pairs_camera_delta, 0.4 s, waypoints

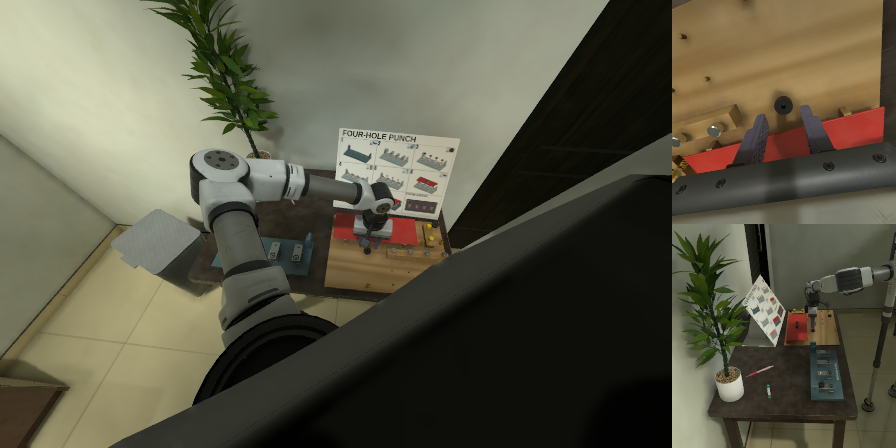R 110 68 753, 0 60 80, -99 -14 10, 40. Camera 703, 0 -60 -80

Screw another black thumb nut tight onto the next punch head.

position x=+0 y=+21 z=+28 rotation rx=+0.1 ry=+0.0 rz=+0.0
